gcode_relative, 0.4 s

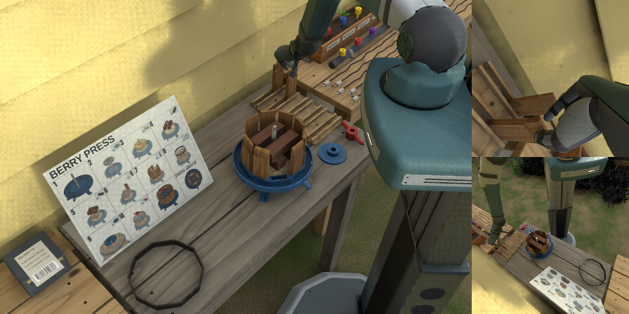R 256 -609 137, -28 -31 -91, 74 -67 0, 8, tips 15 31 125, 16 63 126, 6 44 74. Base. Camera 368 760 1153, 4 -68 -73, -100 -5 -1

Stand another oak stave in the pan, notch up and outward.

G91 G1 X-0.1 Y-0.1 Z-10.9 A0.0 B0.0 C0.0 S0.0
M100 (thumb) -0.1 6.6 0.1
M100 (index) 1.1 -7.7 0.2
